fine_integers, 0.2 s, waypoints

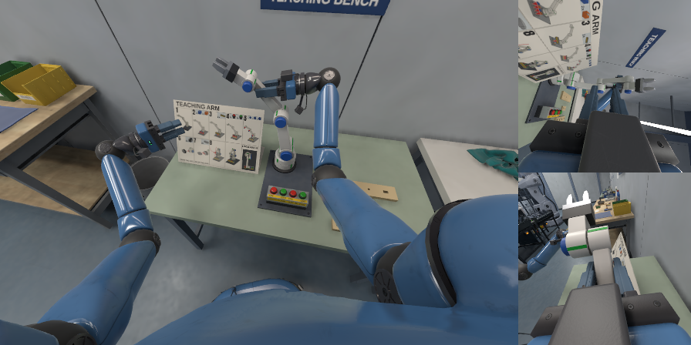R 709 -132 1172, 31 93 -20, 95 -31 0, 32. L 679 171 1079, 38 -92 0, 0 0 100, 25. Base. Camera 106 -13 1507, 59 -11 -80, -19 -98 0
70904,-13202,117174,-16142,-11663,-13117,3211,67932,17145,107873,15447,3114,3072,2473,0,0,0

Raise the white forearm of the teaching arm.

68914,-14409,117897,-14856,-12231,-12545,82,67728,17083,108019,15450,3101,3094,2473,1,7,0
